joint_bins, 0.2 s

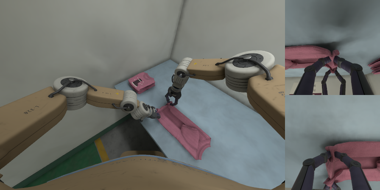R joints 88 9 -124 58 -58 17 -73, 468 -196 48, -3 4 -100, -79 -61 0, 2, tips 0 -9 145, 0 10 145. L joints 72 -3 -111 83 -33 -33 18, 391 -94 46, 36 -46 -81, 79 62 0, 2, tips 0 9 145, 0 -9 146. Torso joints 561. Base. Head 0 52. Camera 94 -1 623, 61 0 -79, 0 -100 0

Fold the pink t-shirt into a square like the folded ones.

136 138 133 148 123 123 133 0 128 128 128 128 128 128 132 126 135 135 116 124 136 0 128 128 128 128 128 128 128 128 128 128 128 128
